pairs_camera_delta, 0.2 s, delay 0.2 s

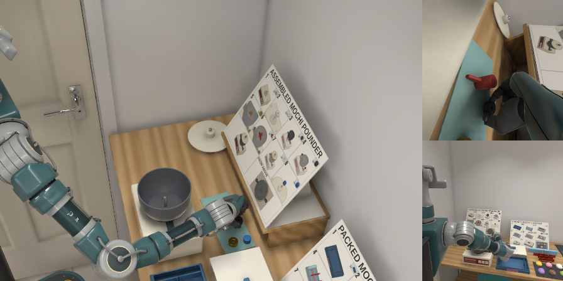R 84 251 1756, 41 60 68, -1 -75 66, 11, tips 15 28 124, 15 63 125, 6 44 66, -10 41 59, -21 40 53. Base. Camera 1449, 3 -70 -71

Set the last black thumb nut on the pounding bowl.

position x=-15 y=-33 z=-53 rotation rx=+0.3 ry=-4.6 rz=-4.6 grip=-11 thumb thumb_x=+1 thumb_y=+20 thumb_z=-6 index index_x=+3 index_y=-20 index_z=-7 middle middle_x=+0 middle_y=+0 middle_z=-3 ring ring_x=+0 ring_y=+1 ring_z=-1 little little_x=+0 little_y=+1 little_z=-2 | base forward=+0 left=+0 turn_left=+0.0
